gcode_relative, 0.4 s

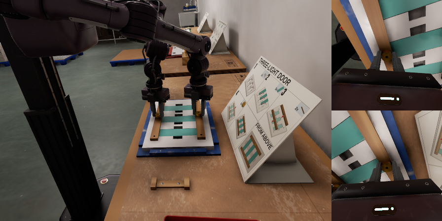R 525 35 47, 0 0 -100, 92 -39 0, 27. L 347 38 47, 0 0 -100, 92 -38 0, 27. Base. Camera 465 -772 489, -9 88 -46, 99 5 -9

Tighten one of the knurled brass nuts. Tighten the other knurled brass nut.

T1 G91 G1 X0.5 Y0.1 Z-0.3 A-0.7 B-0.4 C-50.1 S14.0
T2 G91 G1 X0.4 Y-0.2 Z-0.1 A-0.1 B-0.1 C-50.1 S14.0
